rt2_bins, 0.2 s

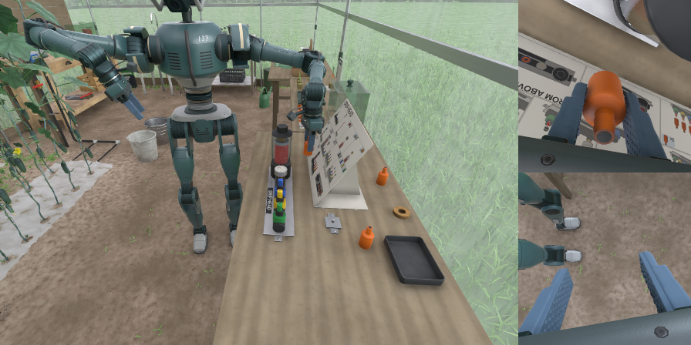R 381 -173 303, -6 42 -90, 99 16 1, 66. L 449 432 157, 0 -1 -100, -100 0 0, 35. Base. Camera 1322 128 648, -82 10 -56, 13 99 -1

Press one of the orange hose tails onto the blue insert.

0 128 128 128 128 128 128 103 162 106 129 127 128 131 199 128 128 128
